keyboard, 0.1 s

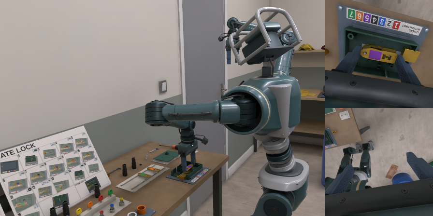R 399 91 1604, 0 100 0, 58 0 82, 110. L 98 558 1255, 0 100 0, -58 1 -82, 73. Base. Camera 595, -1 21 98, 100 5 0

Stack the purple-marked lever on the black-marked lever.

L> f3 x4
